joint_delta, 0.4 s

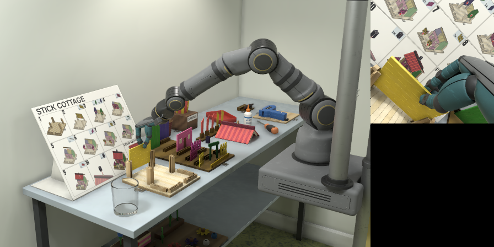R joints -45 41 -23 88 -12 16 42, 586 244 98, 8 5 -100, 100 3 8, 0, tips 13 32 104, 18 44 106, 4 44 106. Torso joints 516. Base. Camera -380 1413 653, 53 -79 -30, -83 -56 0

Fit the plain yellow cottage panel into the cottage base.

R494527493502502474513500t501508497i500494497m500497499 B500500500
